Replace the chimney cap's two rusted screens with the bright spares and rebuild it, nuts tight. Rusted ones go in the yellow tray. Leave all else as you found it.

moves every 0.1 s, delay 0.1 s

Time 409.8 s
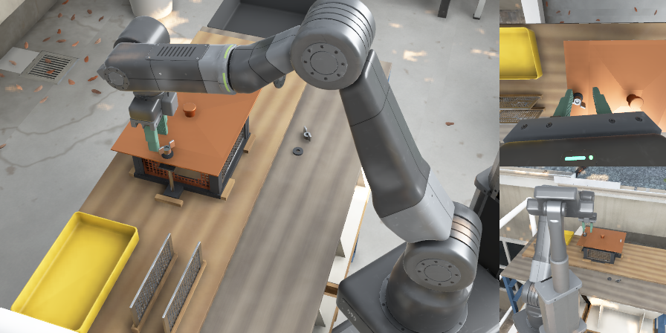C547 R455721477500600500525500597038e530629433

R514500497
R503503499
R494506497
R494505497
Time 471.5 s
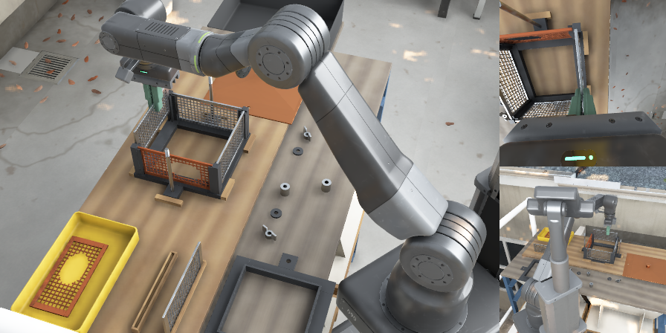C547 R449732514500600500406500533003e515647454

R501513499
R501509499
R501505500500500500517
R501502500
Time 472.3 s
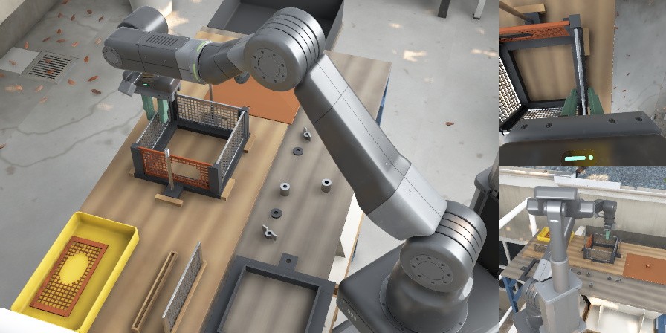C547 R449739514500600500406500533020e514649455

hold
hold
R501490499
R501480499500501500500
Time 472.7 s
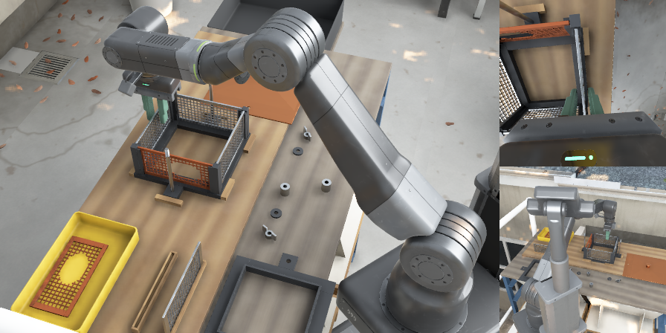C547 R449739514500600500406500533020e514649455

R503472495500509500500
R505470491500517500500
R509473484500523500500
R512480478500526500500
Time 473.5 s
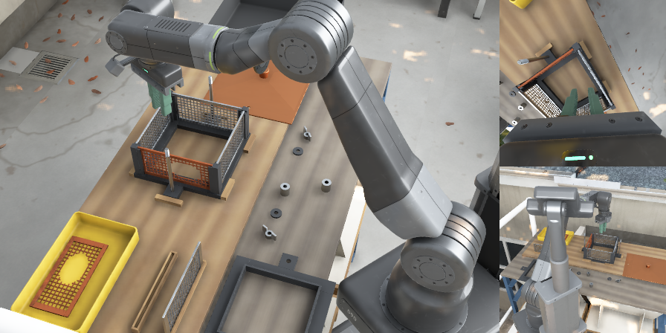C547 R454722502500600500435500576020e524637446

R513497475500527500500
R513498475500528500500
R513499475500528500500
R513501474500527500500
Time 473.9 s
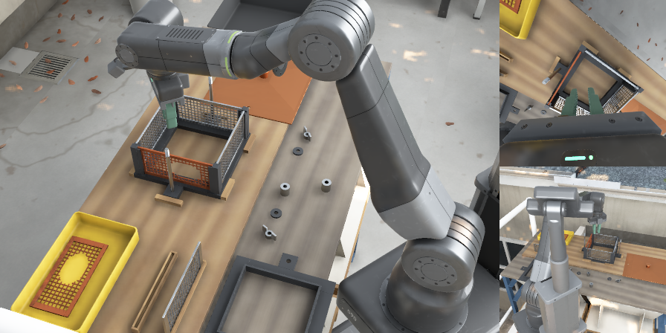C547 R459721491500600501472499596020e530631439

R513508475499527500500
R511515478499527500500
R508523485500525500500
R505527491500522500500
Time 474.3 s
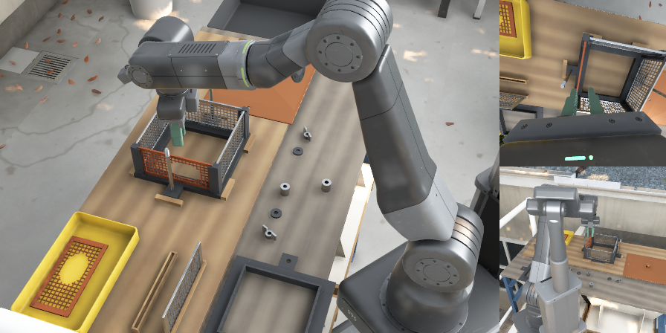C547 R465725481500600500512500599020e535627434

R502526496500513500500
R501522499
R501516499
R501510500500500500480
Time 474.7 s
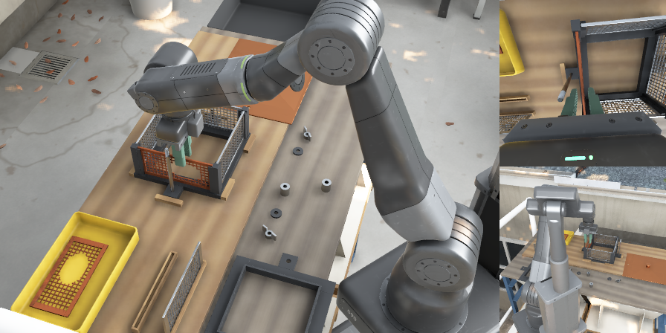C547 R466736479500600500532500595020e531629435

R501504500
hold
hold
hold
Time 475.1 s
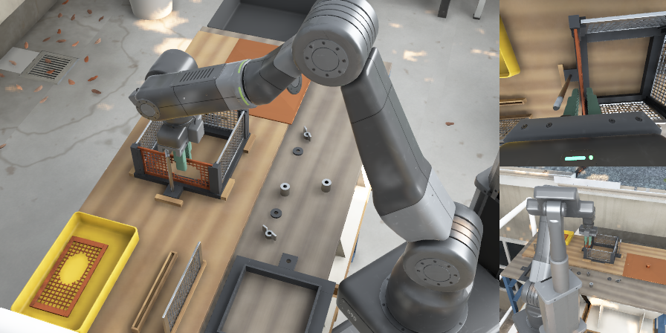C547 R466739479500600500532500595004e530630435

hold
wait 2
R501490499
R501481499
R501472499
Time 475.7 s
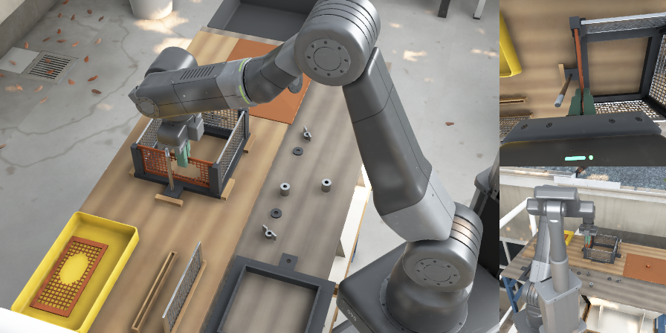C547 R466736479500600500532500595003e531629435

R501467500
R501464500
R501464500500499500500
R500463500502495499500
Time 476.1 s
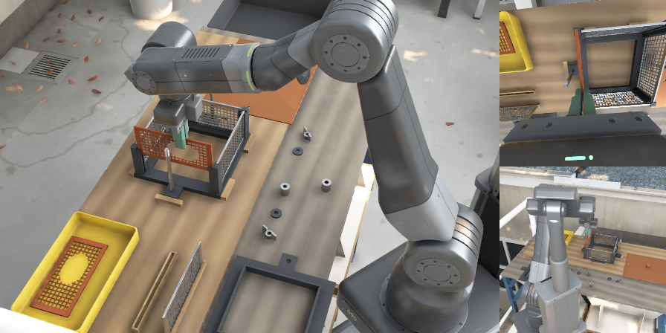C547 R466722479500600500532500595003e536626433

R500462499504491499500
R497464495506488499500
R493468491507487499500
R486481484508486499500
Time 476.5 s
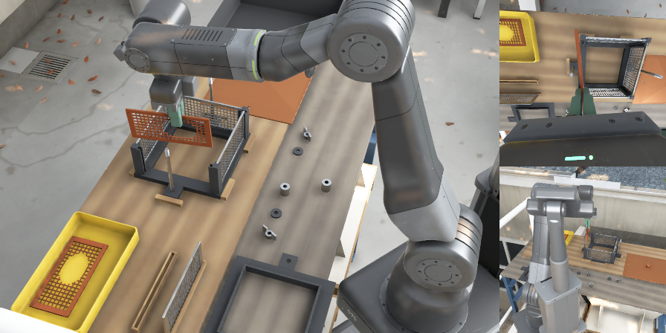C547 R465707478501600507518493598003e541623429

R481493478508485499500
R479499475508484499500
R478499474508484500500
R478499474508484501500
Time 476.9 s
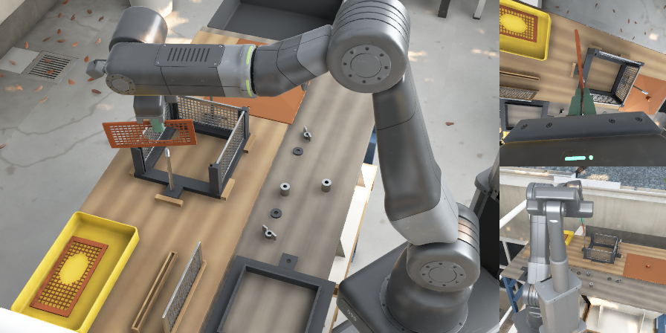C547 R456704469500598519496481598003e539623424

R479499475508484502500
R479499476507483503500
R479499476507483503500
R479499475508484503500
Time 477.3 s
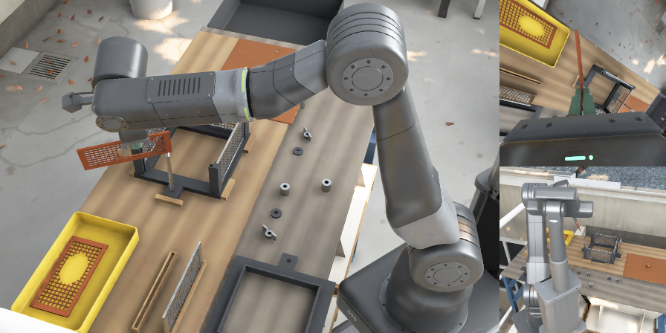C547 R446703458491595529473470591003e538624419

R479499475508484503500
R478501475507484504500
R478503476507484504500
R479505476507483505500
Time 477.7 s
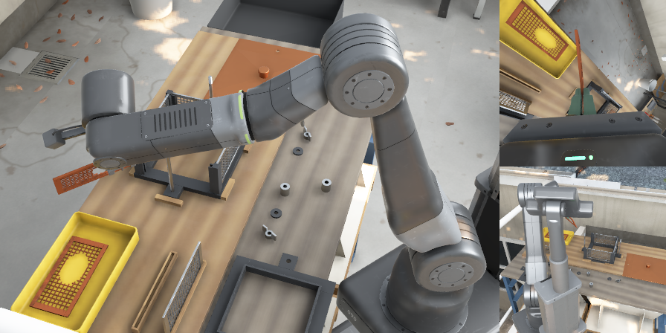C547 R436704447479591536454458578003e536624414

R480508476506483506500
R481511476506483506500
R481515477506484506500
R482520479506484506500
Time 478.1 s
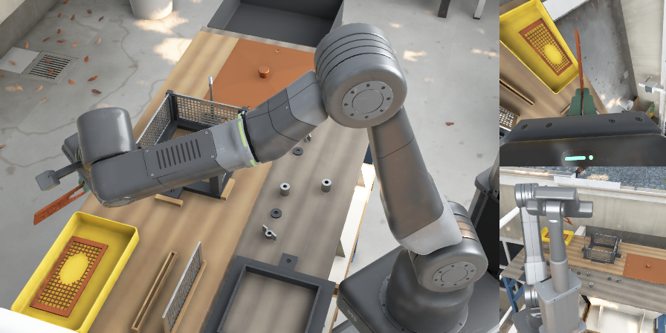C547 R427709437463585538440447560003e534625410

R484524482505484507500
R486528485504483508500
R489531488504484507500
R493532491504485507500
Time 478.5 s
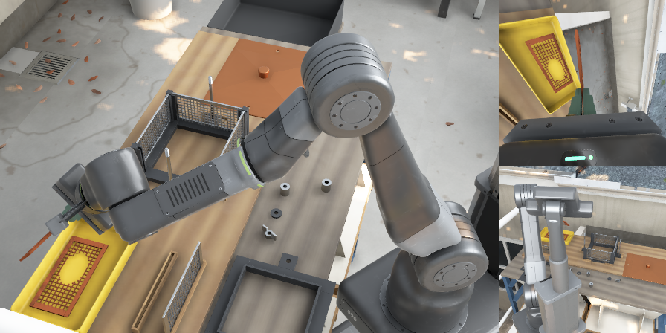C547 R419720430446578533433437540003e530627408

R495531494503486507500
R498531496501489505500
R500530498501492504500
R501527499
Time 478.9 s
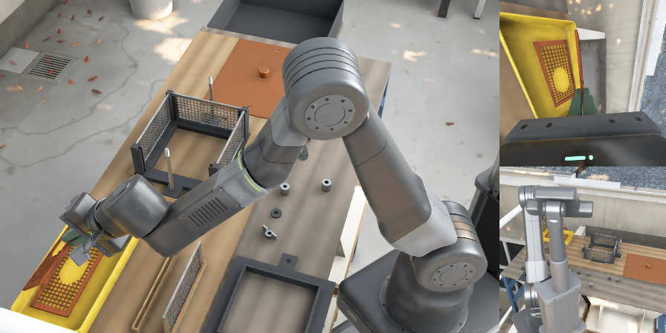C547 R417734427435572525433430525003e524631410

R502521500499498501500
R502514501
R502509501
R501505500500500500540
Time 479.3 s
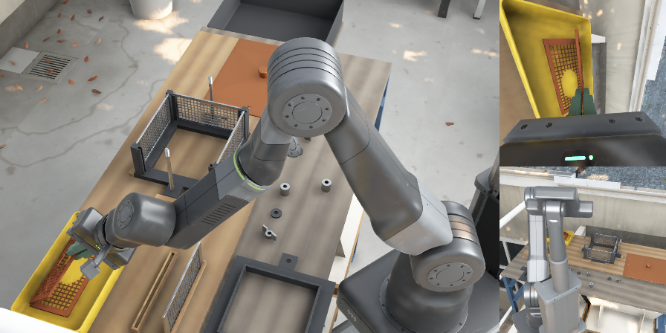C547 R417743427433571523433429523003e519635415

R501501500501500500540
R501501501501501500540
R501500501500501500540
R502499500500500500540
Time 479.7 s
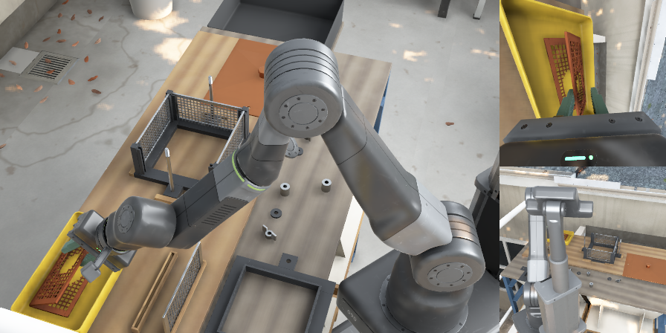C547 R417744427433570523433429523041e518635416

R502498500500500500524
hold
hold
hold
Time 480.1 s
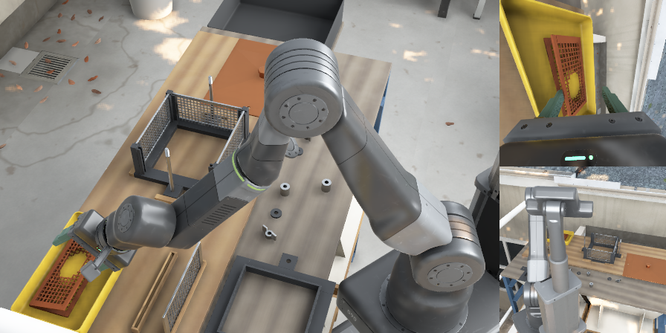C547 R417744427433571523433429523073e518635416

hold
R505492498
R509485497
R512481496500500499500
R511481497500500498460
R511483497499500497460
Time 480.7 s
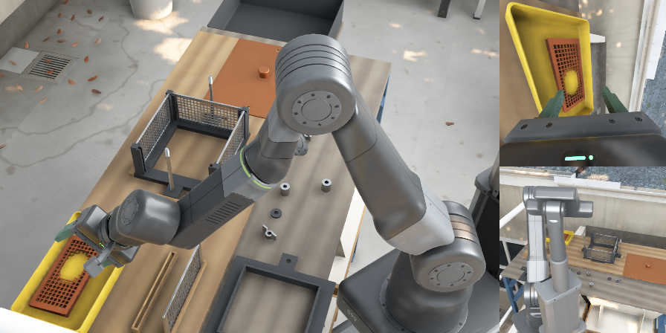C547 R420739426433571523433430523073e522632414

R512485497499500495460
R514486497498500493500
R521487495497500490460
R530490493496501487472
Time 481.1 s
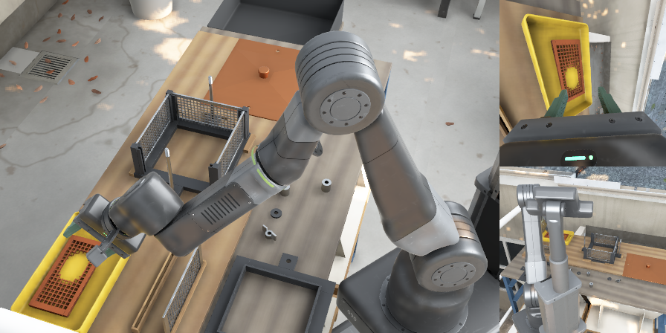C547 R424732425438576521428435524048e529628410

R537491490495500485500
R545493489494500481500
R552496487493500478500
R555498486492500477500
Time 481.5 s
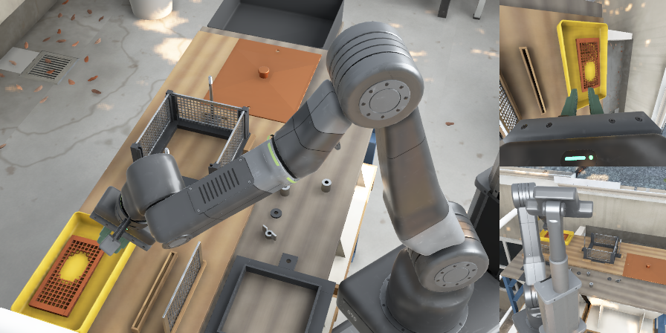C547 R439728421457589515416454529020e540623408

R554499486492500477500
R548501488494500480500
R540503491495500484500
R531506494497500488500
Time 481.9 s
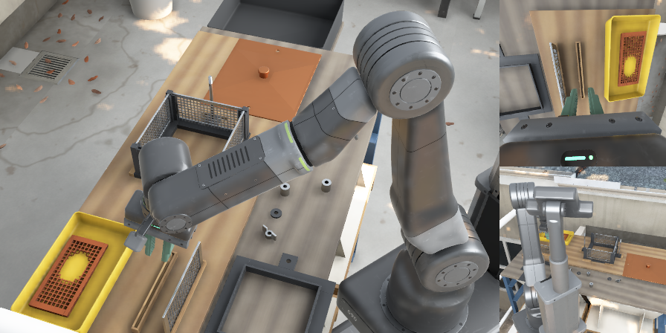C547 R461728415486599504406485531020e547620408

R521508497498501492500
R512508498499501495500
R505507499499500497500
R502505500
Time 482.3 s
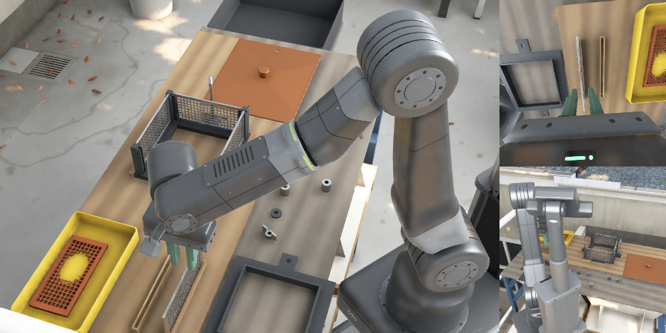C547 R471731413499600501405499532020e548620408

hold
hold
hold
hold
R500506501
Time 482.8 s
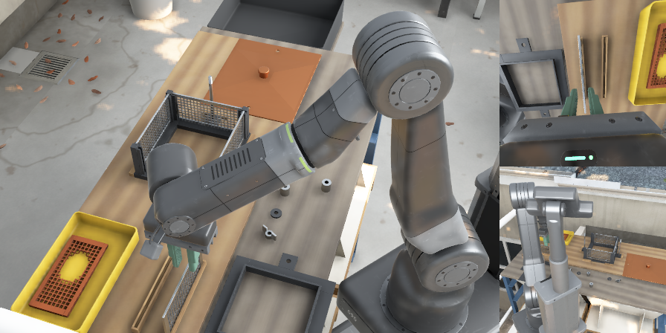C547 R471733413500600500405500532020e546620408

R500514501500501500500
R501517501
R501516500
R501512500
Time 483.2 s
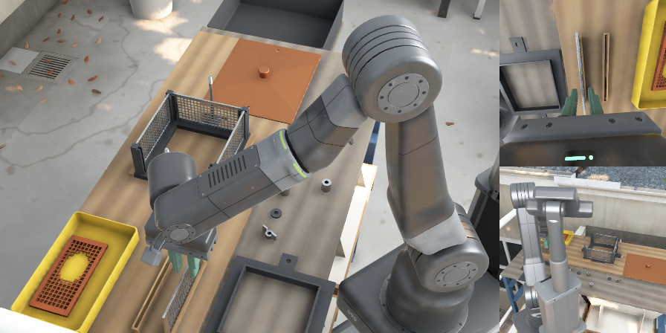C547 R471738413500600500405500533020e543621408

R501508500
R501504500
R501501500
hold
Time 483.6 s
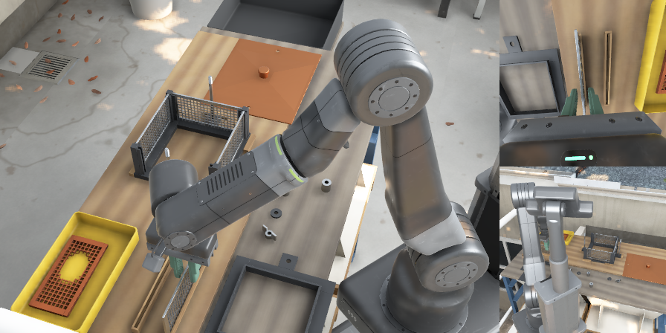C547 R471742413500600500405500533020e541622408

R501499500500500500480
hold
hold
hold
hold
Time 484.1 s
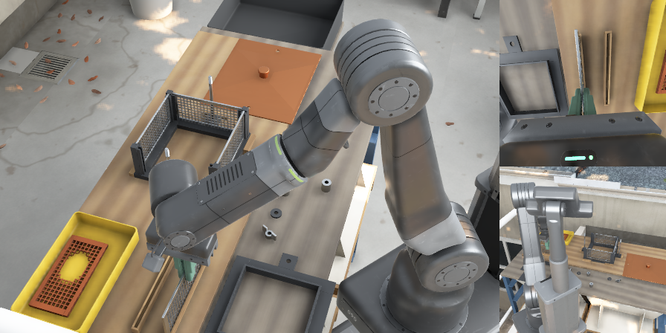C547 R471742413500600500405500533003e541622408

hold
R501490500
R501480500500502500500
R501468502500508500500
R501461505500514500500
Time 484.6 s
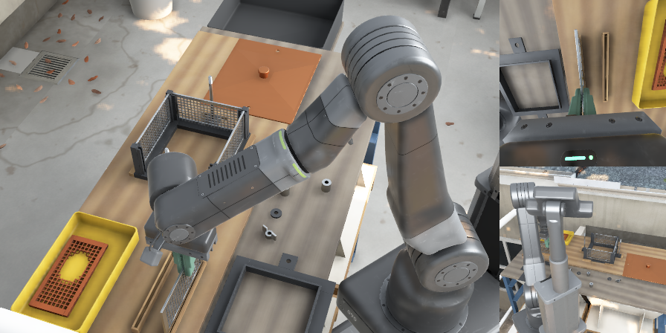C547 R471736413500600500406500535003e543621408

R500458511500517500500
R499461516500518500500
R499466521500519500500
R499470525500519500500
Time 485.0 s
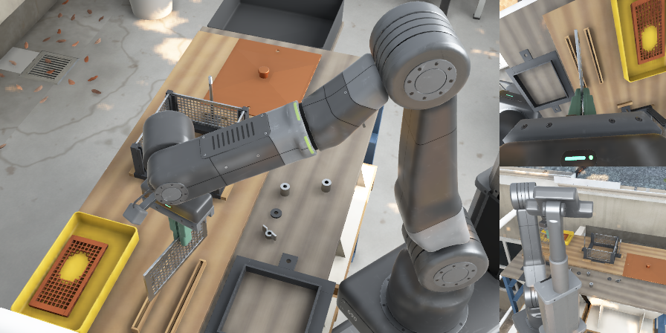C547 R470719419500600500418500558003e552618411

R499475528500519500500
R498479530501519500500
R498483532501519500500
R498485532500518500500
